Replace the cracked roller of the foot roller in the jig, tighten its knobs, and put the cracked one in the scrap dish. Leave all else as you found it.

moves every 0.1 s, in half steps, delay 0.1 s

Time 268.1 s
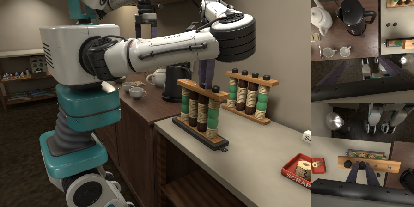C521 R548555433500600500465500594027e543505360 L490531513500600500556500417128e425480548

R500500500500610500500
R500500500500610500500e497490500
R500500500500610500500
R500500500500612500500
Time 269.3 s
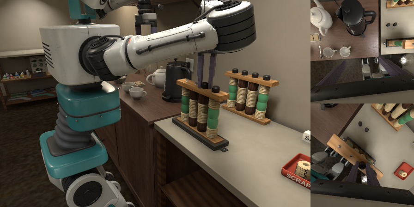C521 R548555433500600500583500443027e542500359 L490531513500600500556500417128e425479548

R499500499499610501500
R499500499499610501500e496488499
R499500499500608500500
R499500499500596500500
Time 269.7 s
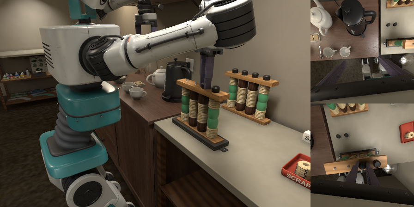C521 R548555433500600500513500401027e541497359 L490532513500600500556500417128e425480548

R500500500500582503500
R500500500500568503500e497490500
R500500500500556500500
R500500500499546499500
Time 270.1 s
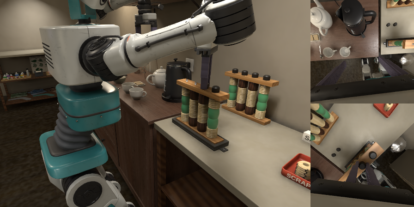C521 R548555433499600500452500412027e540496359 L490531513500600500556500417128e425479548

R500500500500536500500
R500500500500520500500
R501500499500508500500
hold
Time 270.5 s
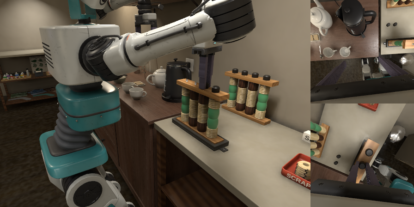C521 R548555433500600500432500427026e540495359 L490531513500600500556500417128e425479548

hold
R501500499500512500500
R501500499500522500500
R501500499500526500500
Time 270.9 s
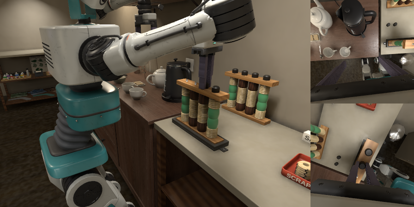C521 R548555433500600500428500430026e540495359 L490531513500600500556500417128e425479548

R500500500500524500500
R500500500500516500500
hold
hold
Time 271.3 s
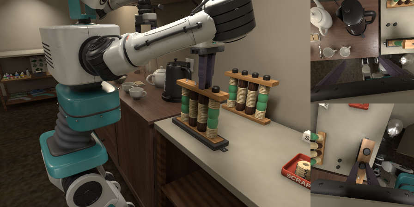C521 R548555433500600500420500439026e540495358 L490531513500600500556500417128e425479548

R500500500500504500516
hold
hold
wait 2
R500490500
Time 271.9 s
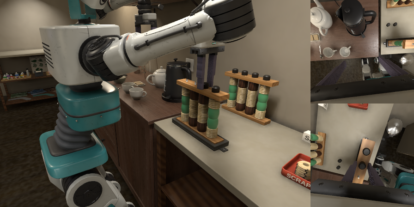C521 R548555433500600500420500440042e540495358 L490531513500600500556500417128e425479548

R500478500500502500504
R503464506
R508460514500496500500e498476521
R521472536500478500500
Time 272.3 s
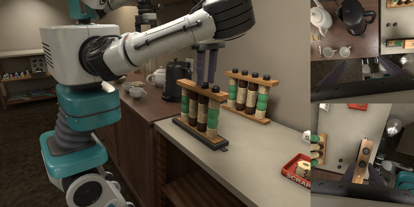C521 R548550433500600500419500441046e540493359 L490531513500600500556500417128e425479548

R533490557500458500500
R544506574500432500500
R548516581500412500500
R543540576501404499500e517520578
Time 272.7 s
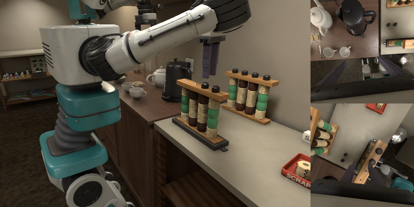C521 R555547445499600500442500419046e542491372 L490531513500600500556500417128e425479548

R538566566501402499500e513528562
R532582553501402499500
R527590546501402499500
R528592543503402497500
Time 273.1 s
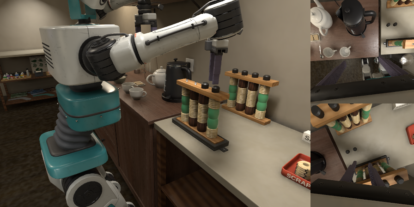C521 R563560460499600499511500401046e545497387 L490531513500600500556500417128e425480548

R526592541501404499500e505546543
R522592540501404499500e502546542
R521592536501406499500e501550541
R517586526501422499500e499546534
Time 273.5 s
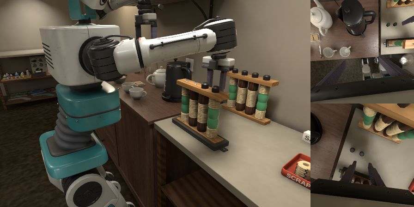C521 R569580469499600499575500434046e547508398 L490531513500600500556500417128e425480548

R510576516501444499500e498540518
R504552507501470499500e499524504
R501530501
R500514500
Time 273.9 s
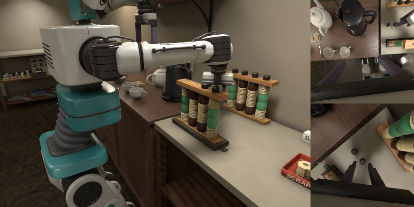C521 R571596473499600499596501473046e546517403 L490531513500600500556500417128e425480548

hold
hold
hold
R501508499
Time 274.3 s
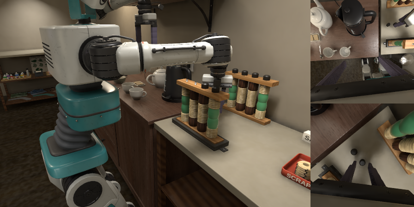C521 R571598473500600500596500473046e547518403 L490531513500600500556500417128e425479548

R503518500
R503528500
R501532501
R500528500
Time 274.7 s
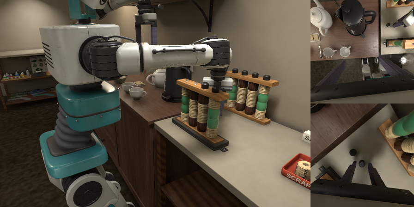C521 R571602473500600500596500473046e546520404 L490531513500600500556500417128e425479548

R500520500501500499460
R500510500501500499460
R500504500500500500460
hold
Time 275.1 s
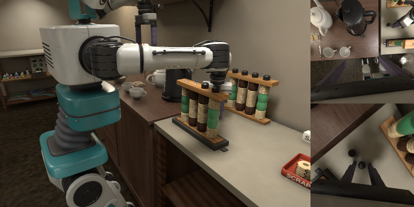C521 R571606473500600500596500473046e546522404 L490531513500600500556500417128e425479548

R500500500500500500464
hold
hold
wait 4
R500490500
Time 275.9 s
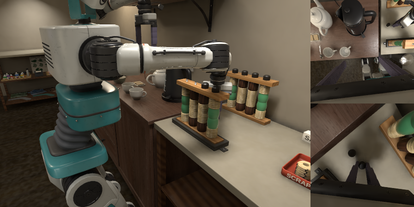C521 R571606473500600500596500473027e546522404 L490531513500600500556500417128e425479548

R500476500
R499452499
R496432496500496500500
R490424493499476501500e500456483
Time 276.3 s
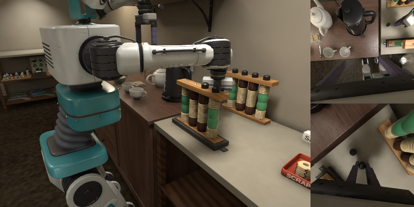C521 R571599473500600500596500473027e547520403 L490531513500600500556500417128e425479548

R486424488499452501500
R485426484499424501500
R482428484500400500500
R479428481500390500500e499466473
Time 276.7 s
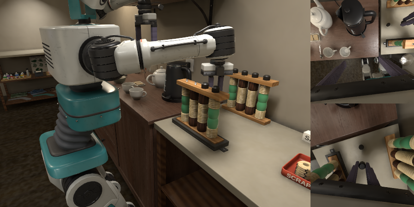C521 R568582470500600500598500518027e547511398 L490531513500600500556500417128e425480548

R478428480499390501500
R478430480499390501500
R478430480500390500500
R478430477500390500500e496472479
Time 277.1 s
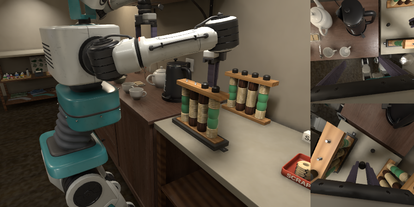C521 R563566465500600500552500586027e547505393 L490531513500600500556500417128e425480548

R475432477499388501500e495472480
R471438473499388501500e496480479
R467446468500390500500e498488472
R460458464500390500500e498492466
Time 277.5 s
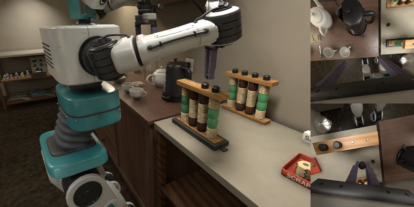C521 R557552460500600500470500595027e546500388 L490531513500600500556500417128e425480548

R455470460499394501500e498496463
R451484455499412501500e499506462
R453496454499438501500e498508458
R458508460499468501500e498508460
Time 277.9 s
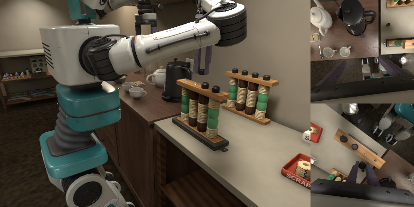C521 R547546450501600500414501551027e546499379 L490532513500600500556500417128e425480548

R465516470500490503500e498508469
R480520483
R494522494499500501500
R500514500
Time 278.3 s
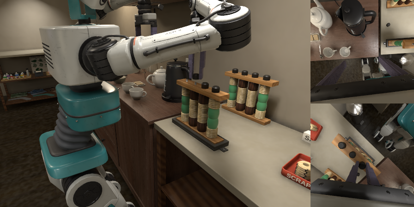C521 R541549445500600500410500543027e545501372 L490531513500600500556500417128e425480548

hold
hold
R500500500
hold
R499506501
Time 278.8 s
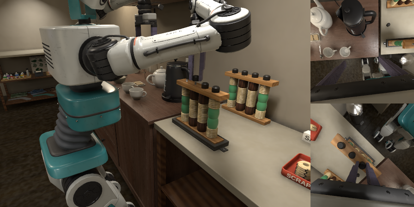C521 R541551445500600500410500543027e546502372 L490531513500600500556500417128e425480548

R497512500
R499516499
R500514500
R500510500
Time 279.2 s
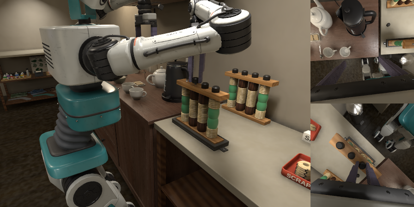C521 R541553445500600500410500543027e546503372 L490531513500600500556500417128e425480548

hold
R499504499500500500500
hold
R499504499500502500500
R500504500500516500500
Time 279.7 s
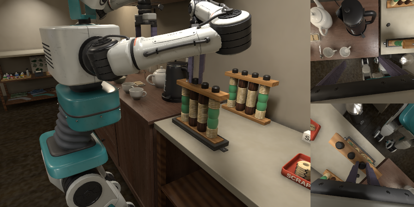C521 R541553445500600500410500544027e546503372 L490531513500600500556500417128e425480548

R500504500500538500500
R499504499500572500500
R499504499500602500500e496486496
R499504499500614500500
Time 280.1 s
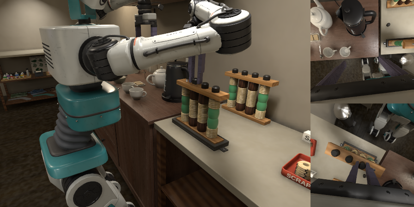C521 R541553445500600500434500576027e546503372 L490531513500600500556500417128e425480548

R499504499500616500500
R500504500500618500500e497490497
R500504500500618500500
R499504499500616500500e496486496
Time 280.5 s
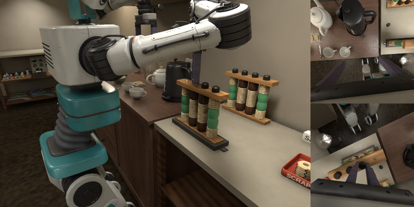C521 R541553445500600500517500599027e545500371 L490531513500600500556500417128e425480548

R499504499500616500500
R499504499500618500500e494486494
R499504499500618500500
R500504497500618500500
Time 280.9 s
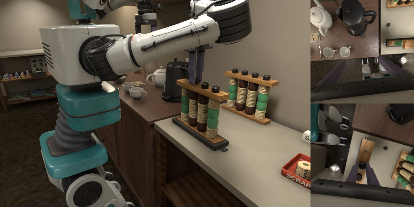C521 R541553445500600500587500550027e544497370 L490532513500600500556500417128e425480548

R500504497500618500500e494484497
R499504499500616500500
R499504499500616500500
R499504499500618500500e493484498
